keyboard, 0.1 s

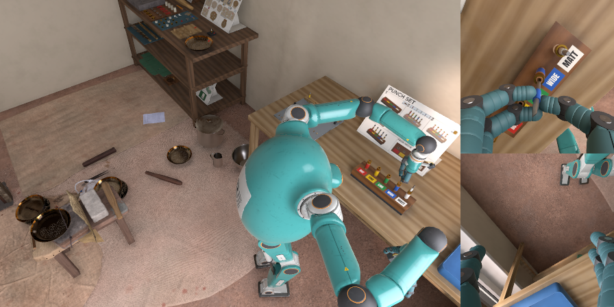R 572 1067 411, 0 100 0, -7 0 100, 126, tips 0 -75 146, 12 74 147, -12 74 147. L 786 1150 872, 4 100 8, -35 8 -93, 0, tips 0 10 130, 12 -9 132, -12 -1 127. Base. Camera 1306, 0 75 66, 100 0 0

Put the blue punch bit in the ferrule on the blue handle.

L> f2 j1
